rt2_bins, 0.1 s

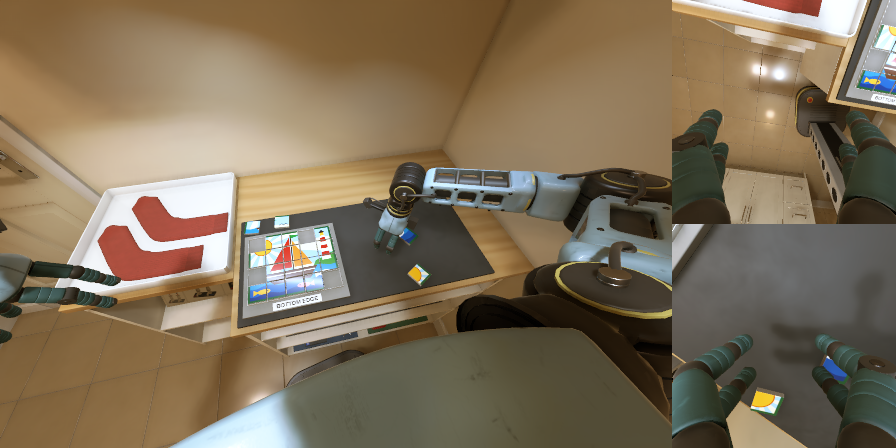R 383 -295 73, 0 0 -100, 63 -78 0, 57, tips 19 -37 131, 19 37 131, -19 37 131, -19 -37 131. L 362 330 282, 0 0 -100, 0 -100 0, 112, tips 19 66 131, 19 -66 131, -19 -66 131, -19 66 131. Base. Camera 120 -27 632, 54 -21 -82, -37 -93 0

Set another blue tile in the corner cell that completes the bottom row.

0 129 113 124 130 127 117 123 128 128 128 128 128 128 128 128 128 128 128 128 128 128 128 128 128 128 0 128 128 128 128 128 128 128 128 128 128 128 128 128 128 128
